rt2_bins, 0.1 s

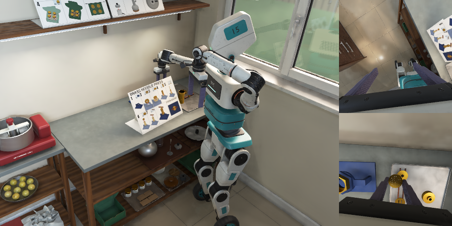R 228 -723 87, 0 -1 -100, -96 -29 0, 49. L 333 167 452, 0 0 -100, 0 -100 0, 128. Base. Camera 956 1436 1222, -30 -80 -52, -94 33 5

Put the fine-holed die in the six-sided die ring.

0 143 136 135 128 128 128 177 128 128 128 128 128 128 0 128 128 128
